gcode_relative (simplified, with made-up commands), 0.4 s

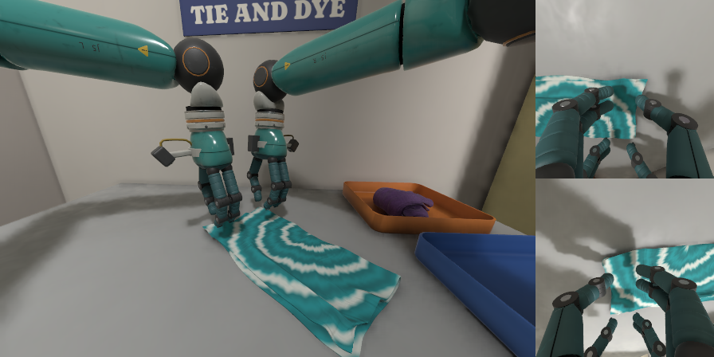R 556 53 50, -9 5 -99, -70 -71 2, 30, tips 0 -24 146, 12 23 146, -12 23 147. L 484 131 50, 1 -4 -100, 70 72 -2, 30, tips 0 24 145, 12 -23 146, -12 -23 147. Base. Head 6 17. Camera 195 10 207, 95 10 -29, 10 -99 0

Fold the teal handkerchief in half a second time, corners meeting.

T1 G91 G1 X-1.8 Y1.1 Z-12.1 A0.0 B0.5 C0.0 S29.8
T2 G91 G1 X-0.5 Y-2.6 Z-11.5 A-0.5 B-0.6 C0.0 S30.1
